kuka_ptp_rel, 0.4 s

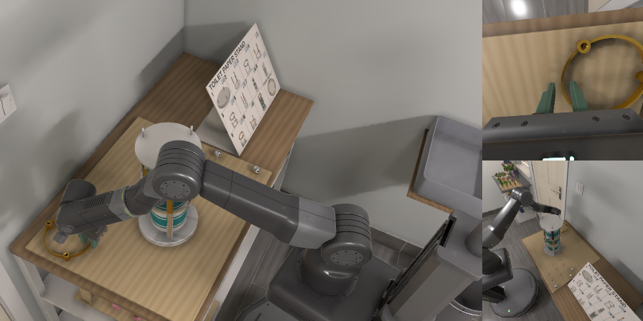R joints -28 75 51 0 55 109, 681 259 785, 0 0 -100, 99 15 0, 24. Torso joints 515. Base. Camera 39 702 2066, 27 -58 -76, -83 -54 11

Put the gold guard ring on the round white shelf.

PTP_REL {A1 0.00, A2 1.60, A3 -0.64, A4 0.00, A5 -0.96, A6 -0.01}
